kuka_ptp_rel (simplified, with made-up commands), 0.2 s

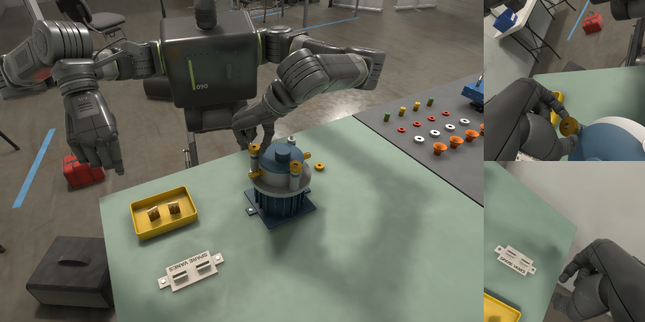R joints 118 50 -79 95 -95 82 -148, 565 -220 1050, 0 1 -100, 97 26 0, 7, tips 15 31 124, 15 63 125, 6 44 74, -10 40 66, -22 39 60. L joints 106 26 -75 78 126 -94 -66, 480 53 977, 1 0 -100, 59 81 1, 13, tips 15 -28 124, 15 -66 125, 6 -45 63, -10 -43 56, -22 -42 50. Torso joints 176. Base. Camera 1037 -51 1417, -76 10 -65, 17 98 -5

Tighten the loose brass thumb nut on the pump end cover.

R: PTP_REL {A1 -0.21, A2 0.03, A3 -0.09, A4 0.13, A5 -0.11, A6 -0.15, A7 0.09}
R: GRIP(7.3)
L: PTP_REL {A1 1.40, A2 5.62, A3 -2.49, A4 8.21, A5 -3.03, A6 11.31, A7 15.88}
L: GRIP(13.4)
L: SET_thumb({thumb_x 1.8, thumb_y 6.5, thumb_z 1.1})
L: SET_index({index_x -0.8, index_y -7.0, index_z 1.1})
SET_torso({t1 1.3})
